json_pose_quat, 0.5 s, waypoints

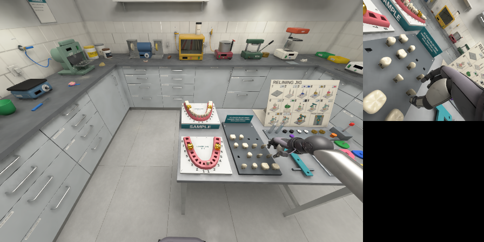R 485 -442 53, 0 0 -100, 100 1 0, 26, tips 13 13 105, 13 66 105, 5 37 62, -8 33 56. Base. Camera 134 -2 566, 74 1 -67, 2 -100 0
{"arm": {"position": [0.485, -0.442, 0.053], "rotation": [0.003, -0.705, -0.709, 0.000], "gripper": 0.026, "thumb": [0.013, 0.013, 0.105], "index": [0.013, 0.066, 0.105], "middle": [0.005, 0.037, 0.062], "ring": [-0.008, 0.033, 0.056]}, "base": [0.000, 0.000, 0.000]}

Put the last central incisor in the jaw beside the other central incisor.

{"arm": {"position": [0.484, -0.445, 0.042], "rotation": [-0.001, -0.707, -0.707, -0.001], "gripper": 0.021, "thumb": [0.012, 0.018, 0.105], "index": [0.013, 0.061, 0.105]}}
